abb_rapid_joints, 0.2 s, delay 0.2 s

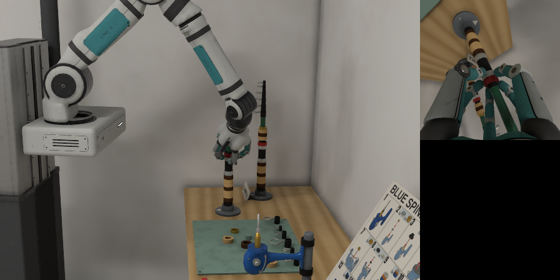R joints -7 36 113 54 54 -140, 499 218 196, -17 63 -75, -20 73 66, 32, tips 0 -26 146, 24 -8 146, 14 20 148, -14 18 148, -19 -7 147. Torso joints 744. Camera 629 -1504 681, -11 96 -25, 99 11 1
MoveAbsJ [-6.9,35.6,112.6,53.9,53.7,-139.8], vmax, fine, tool0;
g_MoveTo 32.5;
Set_thumb [0.0,-25.7,146.4];
Set_index [24.4,-8.1,146.5];
Set_middle [13.7,20.2,147.8];
Set_ring [-14.1,17.7,147.5];
Set_little [-19.5,-6.7,147.0];
Set_torso [744.1];

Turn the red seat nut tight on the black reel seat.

MoveAbsJ [-7.2,36.8,110.0,50.4,56.2,-140.2], vmax, fine, tool0;
g_MoveTo 11.9;
Set_thumb [0.0,-15.1,140.9];
Set_index [9.5,-3.1,138.8];
Set_middle [4.8,6.4,138.2];
Set_ring [-3.0,4.3,138.1];
Set_little [-4.7,-1.8,138.3];
